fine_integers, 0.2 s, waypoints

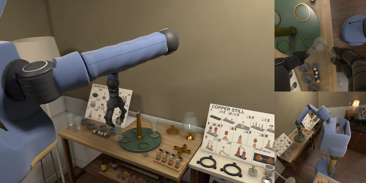R 642 -223 192, 0 0 -100, -91 42 0, 58, tips 0 -40 176, 15 39 178, -15 40 178. Base. Camera -540 -864 891, 87 36 -35, 36 -93 -6
64167,-22251,19217,-16895,26456,19,5764,0,-4047,17619,1517,3905,17788,-1517,4029,17810,0,0,0

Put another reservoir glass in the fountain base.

65171,-28131,19366,-16913,26490,-36,4285,0,-2890,17367,1517,2917,17613,-1517,3051,17671,3,-1,-2
